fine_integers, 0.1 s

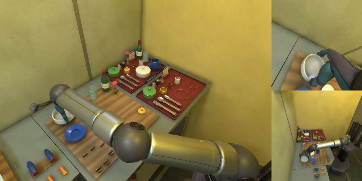R 796 -12 62, 0 0 -100, 84 -55 0, 94, tips 15 -6 124, 24 103 125, 6 102 125, -10 41 57, -21 41 52. Base. Camera 256 357 707, 29 -69 -67, -92 -40 1
79642,-1184,6229,-27606,-14961,14,9384,1466,-622,12378,2385,10330,12493,581,10194,12549,-1020,4126,5661,-2143,4059,5168,0,0,0

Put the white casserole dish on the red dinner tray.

75035,-5219,8487,-27608,-14946,35,7904,1578,1484,12574,2289,9137,12768,596,9274,12612,-1030,4235,5593,-2103,4065,5166,0,-1,0
